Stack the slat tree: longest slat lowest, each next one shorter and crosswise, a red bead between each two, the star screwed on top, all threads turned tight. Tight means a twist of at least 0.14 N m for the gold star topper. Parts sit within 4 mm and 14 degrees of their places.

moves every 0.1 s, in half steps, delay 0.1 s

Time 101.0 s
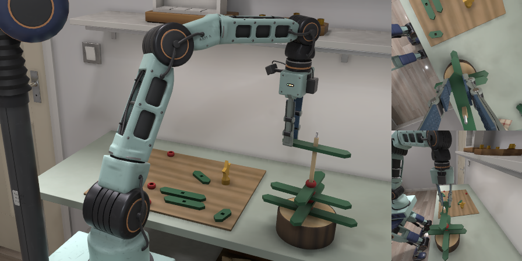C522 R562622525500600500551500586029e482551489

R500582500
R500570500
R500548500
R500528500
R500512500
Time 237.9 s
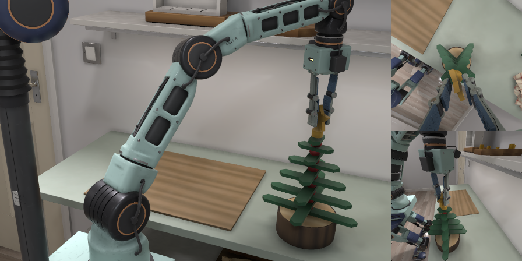C522 R577600516500600500590500544035e498557487

R499500499500412500529
R501500499500398500500
R500500500500392500500
R500500500500390500500
R500500500500388500500
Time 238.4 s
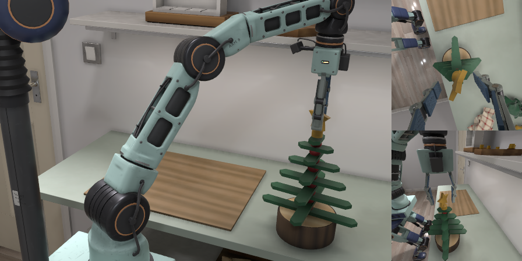C522 R577600516500600500527500596078e499556485

R500500500500390500500
R501500501501392499500
R501500501501390499500
R501500499499392499500
R500500500499390499500
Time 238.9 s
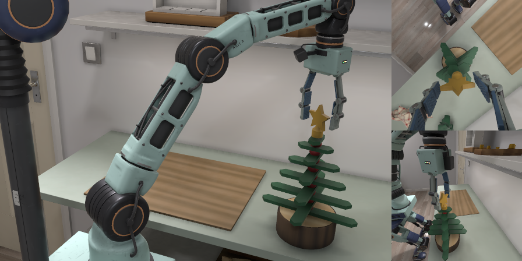C522 R577600516500600500422500563078e501556481

R500500500500394500500
R500500500500398500460
R501500501500412500460
R499500501501426499460
R500500500500456500460
